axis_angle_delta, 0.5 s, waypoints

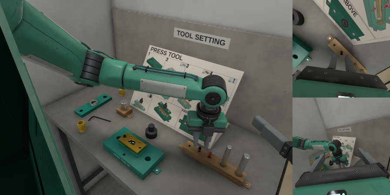R 526 -19 316, 39 92 -7, 92 -40 -5, 110. L 553 166 69, 1 0 -100, 77 -64 1, 25. Base. Camera 150 -91 555, 47 68 -56, 82 -57 0

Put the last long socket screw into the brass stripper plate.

right position: 0.0 0.0 0.0
left position: 0.1 0.1 -1.9; rotation: 0.85 -0.50 0.18 0.1; gripper: 2.3
base: 0.0 0.0 0.0
